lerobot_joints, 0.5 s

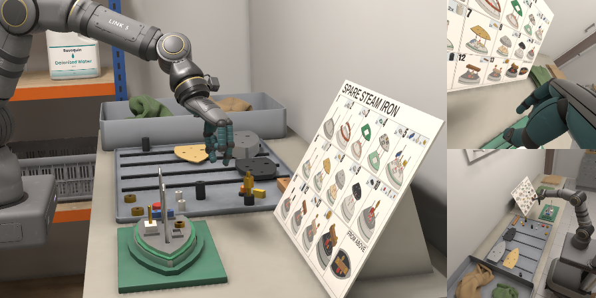R joints 19 21 -5 91 -38 41 63, 514 -266 152, 2 -7 -100, 45 -89 7, 15, tips 13 20 104, 13 59 105, 5 36 63. Torso joints 464. Base. Camera 355 -1471 467, 13 96 -24, 99 -15 -4
{"j1.pos": 19.0, "j2.pos": 20.9, "j3.pos": -4.7, "j4.pos": 91.4, "j5.pos": -37.9, "j6.pos": 41.4, "j7.pos": 63.4, "grip.pos": 19, "thumb_x.pos": 12.5, "thumb_y.pos": 19.6, "thumb_z.pos": 104.2, "index_x.pos": 12.5, "index_y.pos": 58.7, "index_z.pos": 105.2, "middle_x.pos": 5.4, "middle_y.pos": 36.2, "middle_z.pos": 62.5, "t1.pos": 464.5, "forward.pos": 0.0, "left.pos": 0.0, "turn_left.pos": 0.0}

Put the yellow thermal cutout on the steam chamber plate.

{"j1.pos": 23.8, "j2.pos": 19.3, "j3.pos": 3.6, "j4.pos": 96.3, "j5.pos": -32.5, "j6.pos": 28.2, "j7.pos": 39.8, "grip.pos": 19, "thumb_x.pos": 12.1, "thumb_y.pos": 19.4, "thumb_z.pos": 104.0, "index_x.pos": 12.3, "index_y.pos": 59.0, "index_z.pos": 105.2, "middle_x.pos": 5.4, "middle_y.pos": 36.2, "middle_z.pos": 62.6, "t1.pos": 464.5, "forward.pos": -0.1, "left.pos": 0.0, "turn_left.pos": 0.0}
